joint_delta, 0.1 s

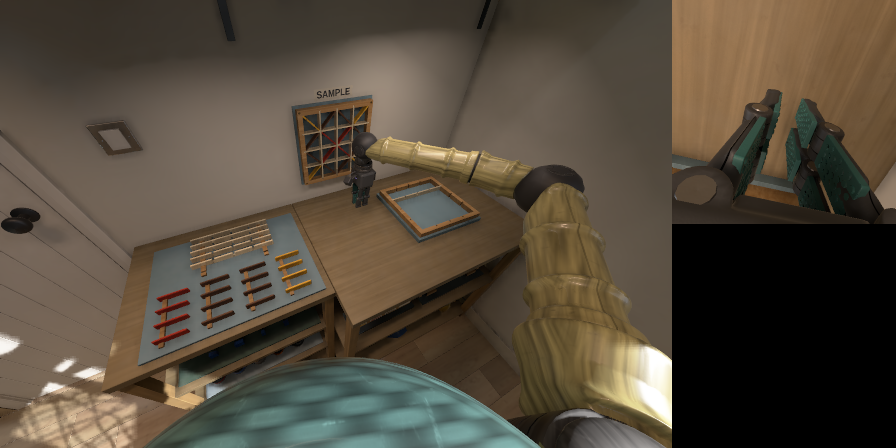R joints 90 40 86 91 89 86 -57, 826 -181 896, 1 -1 -100, 95 30 1, 17. Torso joints 611. Base. Camera 131 -10 1462, 71 -8 -70, -11 -99 0

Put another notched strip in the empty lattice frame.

R499470501520500500550500
